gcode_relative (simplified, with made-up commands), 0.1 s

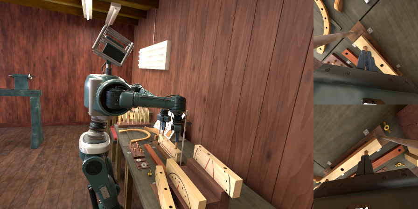R 510 -50 182, 7 -2 -100, -40 -91 -1, 0. L 507 200 181, 7 5 -100, 58 -81 0, 5. Base. Camera -55 -1059 653, 35 92 -19, 94 -34 8

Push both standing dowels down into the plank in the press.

T1 G91 G1 X0.0 Y0.0 Z0.0 A0.0 B0.0 C0.0 S0.1
T2 G91 G1 X0.0 Y0.0 Z0.0 A0.0 B0.0 C0.0 S0.1
